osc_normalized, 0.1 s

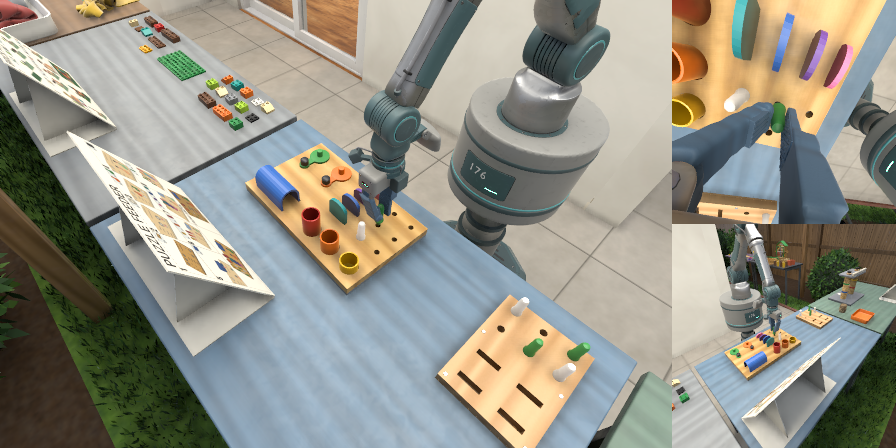R 495 -61 82, -5 1 -100, -100 -1 5, 15. Base. Camera 948 294 729, -42 -47 -78, -76 65 1

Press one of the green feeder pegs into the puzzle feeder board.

[-0.003, 0.000, -0.011, 0.000, 0.000, 0.000, 0.80, 0.000, 0.000, 0.000]
